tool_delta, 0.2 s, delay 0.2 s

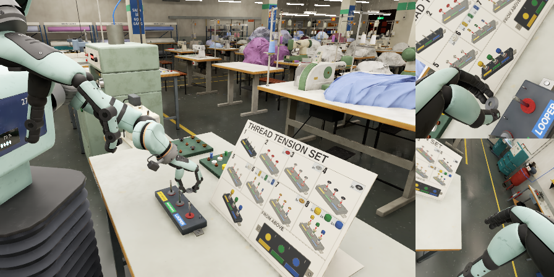R -154 112 291, 0 100 0, 99 0 -15, 81, tips 13 -10 103, 18 89 104, 3 90 105. L -60 441 712, 2 100 2, -97 3 -24, 19, tips 13 -24 104, 21 -56 105, 6 -55 105. Base. Camera 1336, 0 37 93, 100 1 0

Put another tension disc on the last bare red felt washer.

R500500500 L533508508500501500485t501493498i499505499m499502500 B500500500
